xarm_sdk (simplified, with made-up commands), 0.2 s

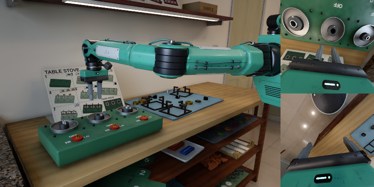R 341 -197 295, 0 0 -100, 28 96 -1, 110. L 352 839 148, 0 1 -100, -32 95 1, 28. Base. Camera -522 961 381, 91 -35 -24, -36 -93 0
right.set_servo_cartesian([341.3, -197.4, 295.3, -179.7, -0.1, 163.6])
right.set_gripper_position(850)
left.set_servo_cartesian([352.2, 838.7, 148.1, 179.5, -0.1, -161.2])
left.set_gripper_position(218)
base.move(0.0, 0.0, 0.0)

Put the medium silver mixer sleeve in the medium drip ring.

right.set_servo_cartesian([341.3, -197.5, 295.3, -179.8, -0.1, 163.6])
left.set_servo_cartesian([387.4, 793.0, 142.6, 179.9, -0.1, -161.2])
base.move(0.0, -0.1, 0.0)
